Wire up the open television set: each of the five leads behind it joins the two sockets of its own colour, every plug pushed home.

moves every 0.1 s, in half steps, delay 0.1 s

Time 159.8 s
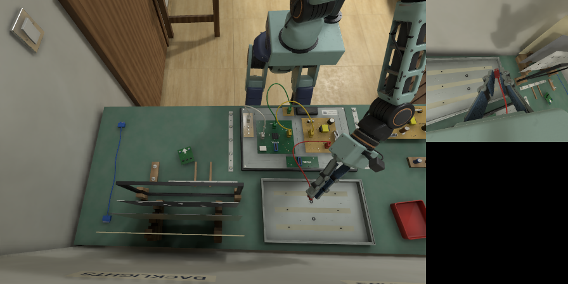C569 R569668275450564441420440503015e587558373

R551470532522482526500
R554476532523482525500
R554480532525482526500
R552486531526482525500
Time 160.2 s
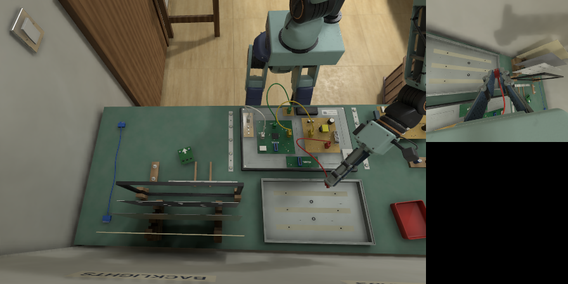C569 R581662283445563445435427482015e590556377

R552494531528482523500
R551498532529484522500
R551502532530484520500
R550506531531486519500
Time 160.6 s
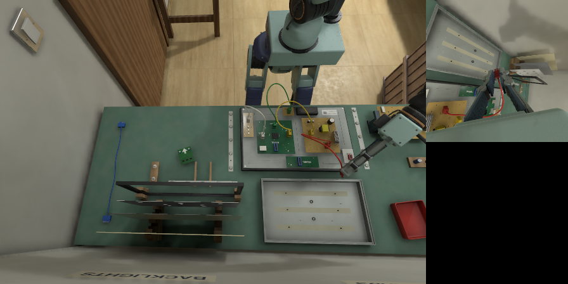C569 R592661290441564451451423458015e594557376

R548510530531486519500
R545514530533486517500
R544520529534486516500
R542522528532488514500
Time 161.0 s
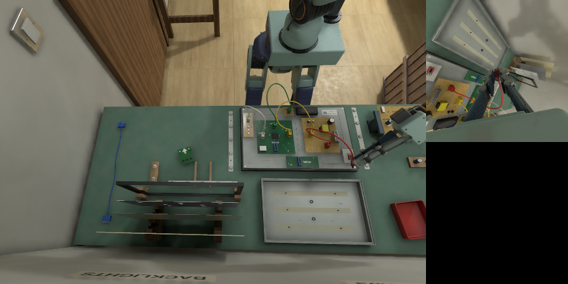C569 R602664296437567461466431436015e599561372

R541526526534488516500
R539528525535488514500
R538532524534488513500
R536534522535488511500
